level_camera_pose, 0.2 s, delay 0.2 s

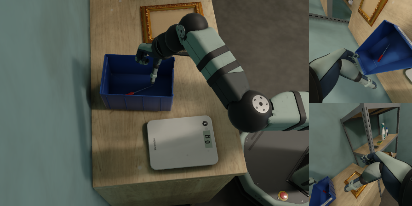R 363 644 775, -81 42 -42, -47 -2 88, 81, tips 13 -10 103, 18 89 104, 3 90 105, -11 90 102. L -36 854 490, -32 85 -42, 45 -25 -86, 60, tips 12 10 103, 12 -88 104, 6 -36 63, -9 -34 55. Camera 1059, -1 91 41, 100 1 0
R591661444419542458453498588081t500500500i500500500m500500500r500500500 L491713373468585458545475414060t500500500i500500500m500500500r500500500

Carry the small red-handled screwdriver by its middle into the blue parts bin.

done
